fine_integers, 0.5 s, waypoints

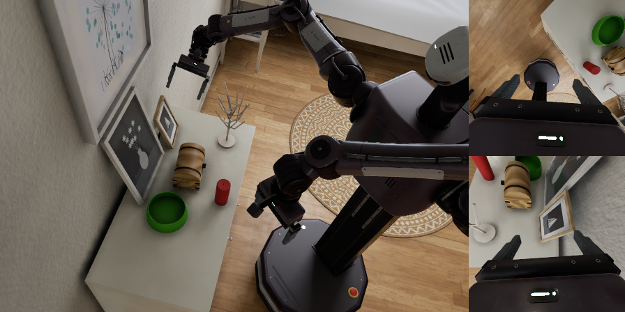R 342 -688 183, 58 36 -73, 74 -61 29, 110. L 442 -41 363, 0 0 -100, 0 -100 0, 110. Camera 824 204 1190, -39 -44 -81, -84 53 12
34195,-68810,18255,-25397,-13658,-11329,11000,44173,-4075,36319,-31397,6,39,11000

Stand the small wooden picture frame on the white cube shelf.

40173,-66905,17422,-26070,-14747,-11021,11000,44167,-4109,36327,-31407,8,26,11000
